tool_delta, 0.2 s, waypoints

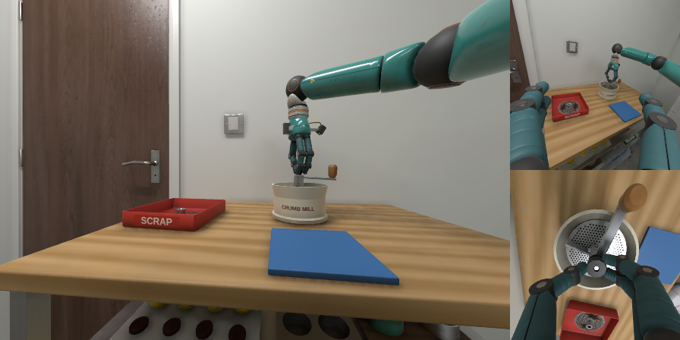R 129 -3 503, 1 100 0, 17 0 -99, 19, tips 0 -18 144, 12 18 146, -12 19 146. L -308 -177 145, 59 7 81, 81 -8 -58, 126, tips 0 75 145, 12 -74 147, -12 -74 147. Base. Head -25 0. Camera 141, 0 0 100, 100 0 0

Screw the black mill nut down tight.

R498501499500500553485t500523489i500482492m500480492 L500500499500500500500 B501500500 E500500
